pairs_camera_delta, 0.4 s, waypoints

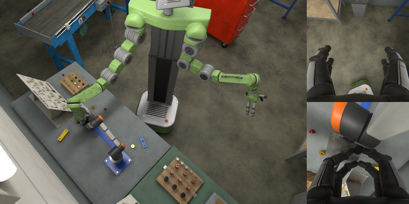R -502 137 1487, -4 51 86, -28 82 -50, 16, tips 19 -16 147, 18 16 147, -18 7 144, -18 -8 144. L 718 31 1457, 39 68 62, -61 69 -38, 126, tips 18 74 147, 18 -74 147, -18 -74 147, -18 74 147. Base. Camera 1505, 4 -51 -86

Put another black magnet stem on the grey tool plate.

R: position x=+0 y=-4 z=-7 rotation rx=+0.0 ry=+0.1 rz=+0.2 grip=+13 thumb thumb_x=+0 thumb_y=-6 thumb_z=+0 index index_x=+0 index_y=+7 index_z=-1 middle middle_x=+0 middle_y=+13 middle_z=+2 ring ring_x=+0 ring_y=-12 ring_z=+2 | L: position x=+0 y=+0 z=+0 index index_x=+0 index_y=+0 index_z=+0 middle middle_x=+0 middle_y=+0 middle_z=+0 | base forward=+0 left=+0 turn_left=+0.0
